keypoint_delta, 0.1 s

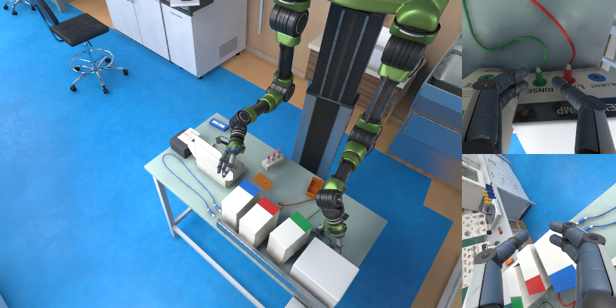R -33 1053 779, -40 63 -67, -26 62 74, 30, tips 0 -24 145, 12 24 147, -12 23 147. L 398 1245 565, -4 100 -3, 59 0 -81, 34, tips 0 28 146, 12 -23 146, -12 -23 147. Base. Camera 2206, 0 77 64, 100 0 0

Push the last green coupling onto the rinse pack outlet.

R500500500502497497499502504t500500500i500500500m500500500 L512476513498500505503499498t500497499i500500500m500500500 B500500500
